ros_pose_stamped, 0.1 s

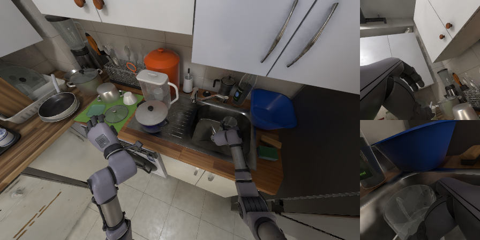R 662 -383 872, 76 -9 -64, -12 -99 0, 82, tips 16 -2 125, 25 97 126, 5 94 126, -15 89 122, -37 89 109. L 547 278 1158, 80 38 -47, -30 -42 -85, 41, tips 15 -19 124, 23 -75 125, 5 -75 125, -13 -76 122, -34 -75 110. Base. Head -5 54. Camera 233 -6 1578, 58 -5 -81, -9 -100 0
right_pose: {position: {x: 0.6623, y: -0.3832, z: 0.8718}, orientation: {x: 0.905, y: -0.055, z: 0.421, w: 0.025}}
right_gripper: {position: 0.0822}
right_thumb: {thumb_x: 0.0157, thumb_y: -0.0019, thumb_z: 0.1252}
right_index: {index_x: 0.0250, index_y: 0.0967, index_z: 0.1260}
right_middle: {middle_x: 0.0050, middle_y: 0.0940, middle_z: 0.1259}
right_ring: {ring_x: -0.0145, ring_y: 0.0887, ring_z: 0.1217}
right_little: {little_x: -0.0369, little_y: 0.0893, little_z: 0.1087}
left_pose: {position: {x: 0.5468, y: 0.2779, z: 1.1584}, orientation: {x: -0.777, y: 0.363, z: -0.330, w: 0.396}}
left_gripper: {position: 0.0411}
left_thumb: {thumb_x: 0.0151, thumb_y: -0.0189, thumb_z: 0.1241}
left_index: {index_x: 0.0230, index_y: -0.0748, index_z: 0.1252}
left_middle: {middle_x: 0.0050, middle_y: -0.0752, middle_z: 0.1253}
left_ring: {ring_x: -0.0133, ring_y: -0.0755, ring_z: 0.1219}
left_little: {little_x: -0.0340, little_y: -0.0755, little_z: 0.1097}
base: {forward: 0.0000, left: 0.0000, turn_left: 0.000}
head: {pan: -0.086, tilt: 0.943}

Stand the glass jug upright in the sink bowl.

right_pose: {position: {x: 0.6624, y: -0.3836, z: 0.8731}, orientation: {x: 0.905, y: -0.055, z: 0.421, w: 0.025}}
right_gripper: {position: 0.0675}
right_thumb: {thumb_x: 0.0201, thumb_y: 0.0331, thumb_z: 0.1251}
right_index: {index_x: 0.0240, index_y: 0.0797, index_z: 0.1280}
right_middle: {middle_x: 0.0050, middle_y: 0.0792, middle_z: 0.1236}
right_ring: {ring_x: -0.0145, ring_y: 0.0862, ring_z: 0.1218}
right_little: {little_x: -0.0371, little_y: 0.0893, little_z: 0.1086}
left_pose: {position: {x: 0.5471, y: 0.2775, z: 1.1584}, orientation: {x: -0.777, y: 0.362, z: -0.330, w: 0.395}}
left_thumb: {thumb_x: 0.0152, thumb_y: -0.0189, thumb_z: 0.1241}
left_index: {index_x: 0.0235, index_y: -0.0751, index_z: 0.1250}
left_ring: {ring_x: -0.0135, ring_y: -0.0756, ring_z: 0.1219}
left_little: {little_x: -0.0340, little_y: -0.0754, little_z: 0.1097}
base: {forward: 0.0000, left: 0.0001, turn_left: 0.000}
head: {pan: -0.084, tilt: 0.943}
